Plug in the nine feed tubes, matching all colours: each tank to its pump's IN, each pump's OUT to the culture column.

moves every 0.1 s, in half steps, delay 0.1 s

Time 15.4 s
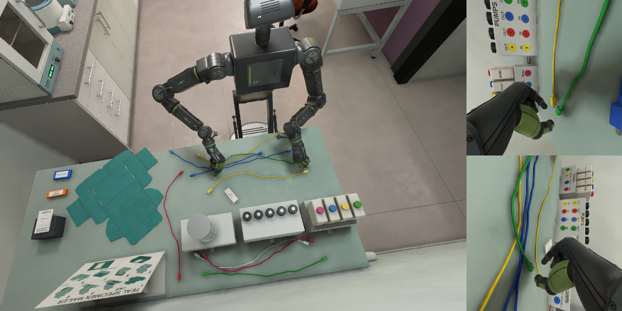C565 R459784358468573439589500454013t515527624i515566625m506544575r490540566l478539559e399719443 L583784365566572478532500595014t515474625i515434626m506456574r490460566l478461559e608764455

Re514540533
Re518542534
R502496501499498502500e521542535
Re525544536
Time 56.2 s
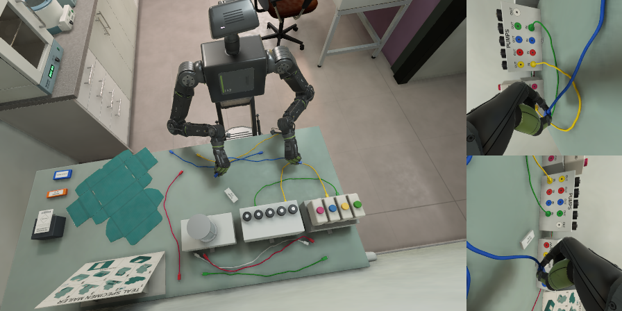C565 R465768348452571449572500431001t515536624i516559625m507545563r490543556l478542550e407758418 L571777365563572472541500591000t515463623i517441625m507455563r490457556l478459551e592756462

R575494477500468500500t503520492i503480492 L524492457500536500500
R575498475500468500500t503522491i503478491 L524494457499536502500t506479491
R574500473501468498500t504525489i505476489 L524498457499536502500
R572502472501468498500 L524498457500536500500
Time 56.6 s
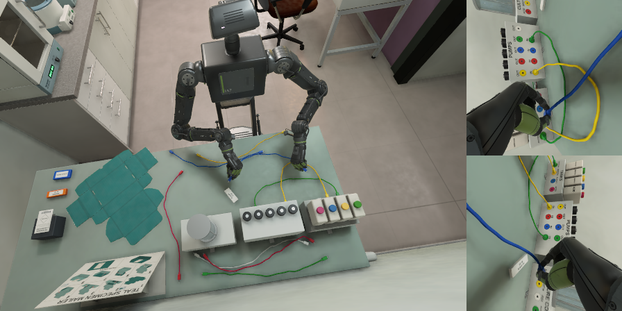C565 R485767341467572439588501453000t516537624i517559625m507545563r490543556l478542550e414758409 L577775353551572454567500574000t513462623i519441625m507455563r490457556l478459551e606744458

R573506470501468498500i502475488 L523500456502538501500
R571510470501468498500i505476489 L523502456502538501500
R565512468499468498500 L522504458499534502500t507479491
R561514467499470498500 L520506460499532502500
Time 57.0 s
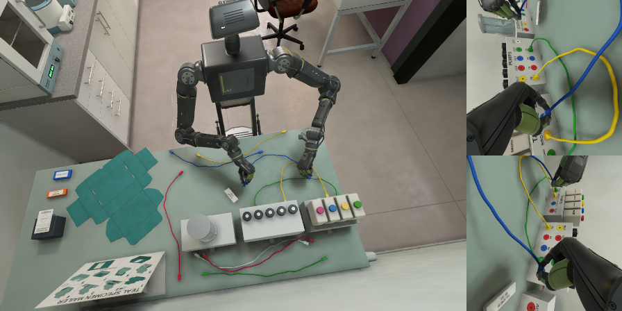C565 R500768335481572433596501473000t515537624i516559625m507545563r490543556l478542550e421754400 L581775344539572443583499555000t514463623i519441625m507455563r490457556l478459551e615731450

R556518464501470498500 L520508460502532501500
R553522459501470498500 L520510460502532501500t506481493i500520491
R547526457500472500500 L511510461500534500500t505483493i500518492
R538530459500474500500 L506510462499532502500t504491497i500510496l501499500
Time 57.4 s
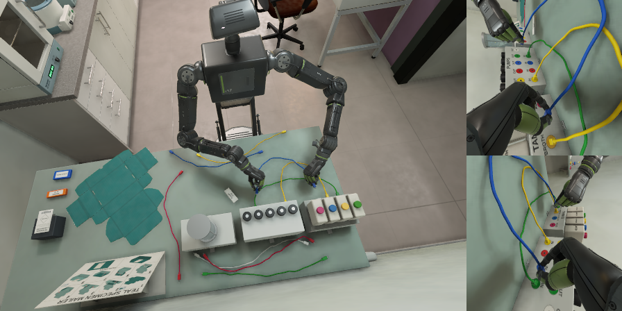C565 R517773326499572431600500499000t515537624i516559625m507545563r490543556l478542550e426749392 L586778332522573435595499531000t516463623i517441625m507455563r490457556l478459551e617725441

R528530460501480498500 L503510468499524502500t501492497i501507497
R515530463501490498500 L501510473
R506520477 L500508484t499492497i501508497
R500506494t503521492i504479491
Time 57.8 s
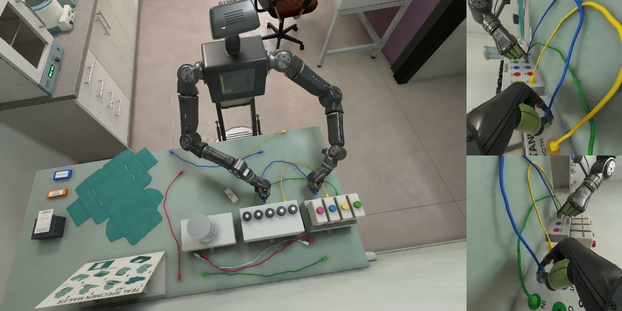C565 R524780316508572431599500513000t516537624i516559625m507545563r490543556l478542550e432744385 L588781324509573432599500514001t519464623i516441624m507455563r490457556l478458551e611730432

R498498501t502513495i502487495m500500499
Rt502510497i502490497 L497496503
hold
Ri502489496 Lt499492498i502509497
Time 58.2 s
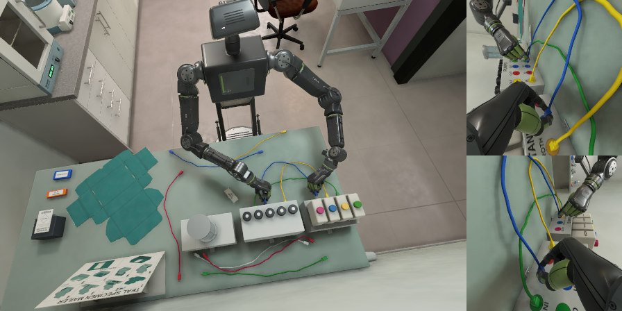C565 R524781315509572431599500513000t515537624i516559625m507545562r490543556l478542550e433743385 L588781324510572432599500514001t519464623i516441624m507455563r490457556l478458551e610730431

hold
R495498503 L496496501
Le502494494
L495496503
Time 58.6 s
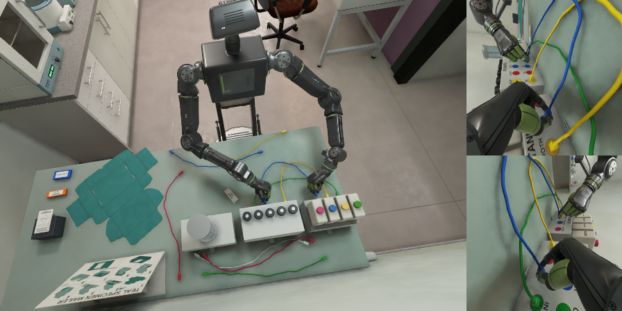C565 R524781315509572431599500513001t516536624i516559625m507545562r490543556l478542550e433743385 L588782323510573432599500514001t518464623i517441624m507455563r490457556l478458551e610730431

hold
L498496501500502500500
L500496500
R499498496500498500500 L502496494500506500500t499492497i501510497
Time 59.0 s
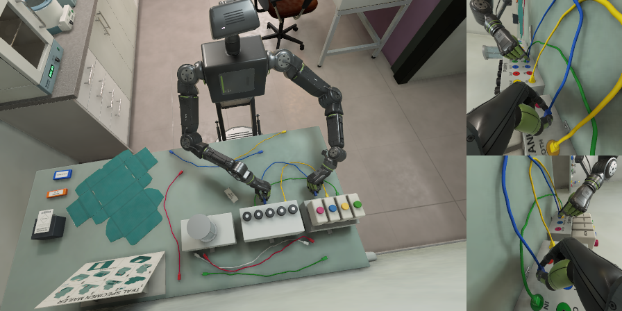C565 R524781315509572431599500513001t516536624i516559625m507545562r490543556l478542550e432743385 L587781324509573432599500514001t517464624i517441624m507455563r490457556l478458551e611730431

R501498490 L501496488502512501500
R501496488500498500500 L502496486502512501500
R498498491 L501498490502508499500
R500498494501498498500 L500496492502504499500
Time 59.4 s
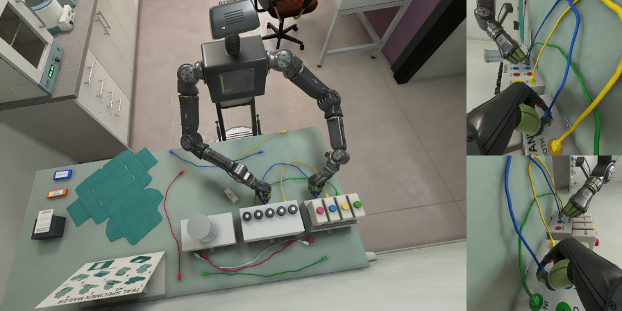C565 R524781313509572431599500514001t516536624i516559625m507545562r490543556l478542550e433742384 L588781321505573432600501508001t516464623i516441624m507455563r490457556l478458551e608730426

R500496494 L500496494
R500496492 L500496494
R500498492 L500498492
R498498491 L501498490t500488496i502512496
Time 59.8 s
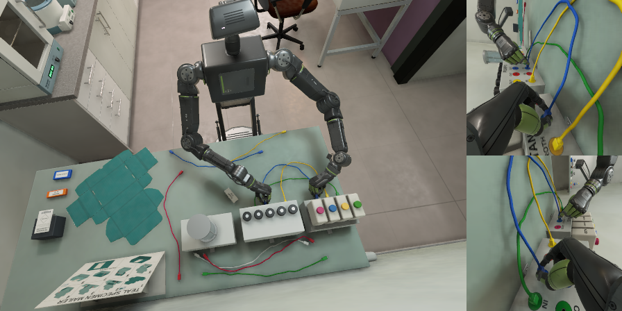C565 R525781311511572432599500515001t517536624i516559625m507545562r490543556l478542550e434741383 L588781319503574433600500505001t516464623i516441624m507455563r490457556l478458551e607730423

R497498489t500514495i502487496m500500501 L501496488t500486496i502514495
Rt499517494i502484495 Lt500483494i503517493
Rt499519493i503482493 Lt500481493i503519492
Rt499520492i503478491 Lt500479491i504522490
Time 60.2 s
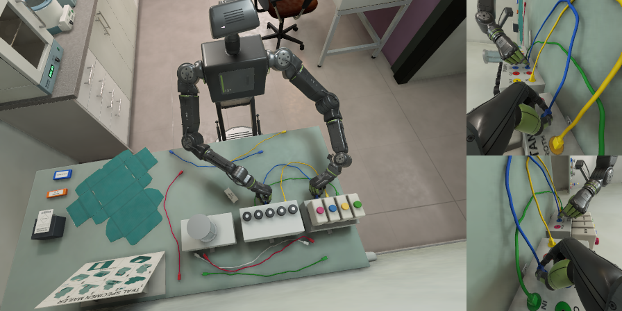C565 R525781311511572432599500515000t518537624i516559626m507545563r490543556l478542550e435740382 L588781319503574433600500504000t517463623i517441624m507455563r490457556l478458551e606730422

Rt499522491i504475489 Lt500478491i503523490
Rt499523490i504474488
Rt499525489i505473487 Lt500477490i505524489
R493500488t499526488 L501498490t500476489i505525488
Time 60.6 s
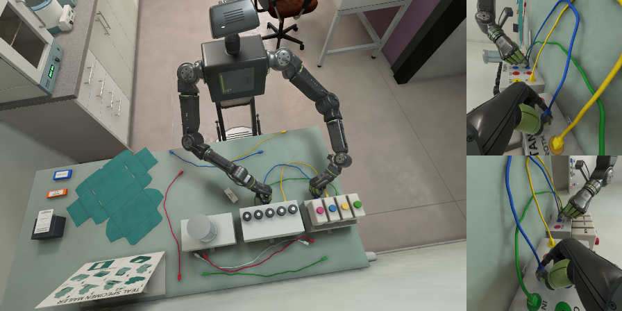C565 R525781311511573432599499515000t518538624i516559625m507545563r490543556l478542550e435740382 L588781318503574433600500504000t517463623i516442624m507455563r490457556l478458551e606730422

R490500485i505472486 L502498486
R491500481 L503496482
R491500475 L503496480
R492502471 L505498476
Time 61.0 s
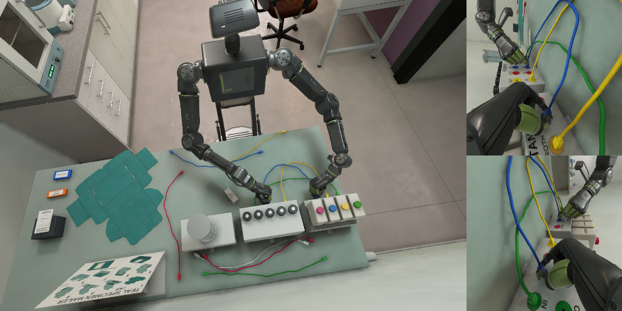C565 R525781310511573432599499516000t518538623i516559625m507545563r490543556l478542550e436740382 L588781318503574433600500504000t518463623i516441624m507455563r490457556l478458551e605730420

R492502471 L505498474
R488502470t501525488 L507498475t501476489
R486502469 L509500476
hold
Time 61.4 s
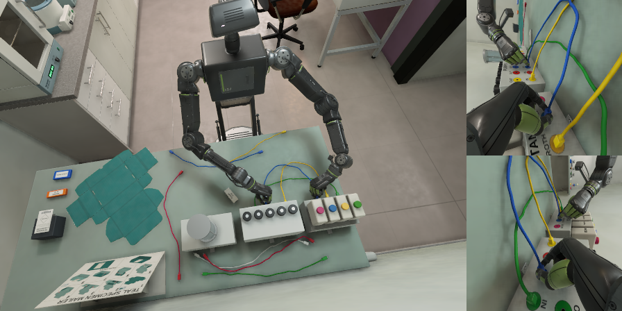C565 R525781309512573432599499516000t519539623i516560625m507545563r490543556l478542550e437739381 L589781317502574433600500504000t518462623i516441624m507455563r490457556l478458551e604730419

hold
hold
R483504472
R481504470
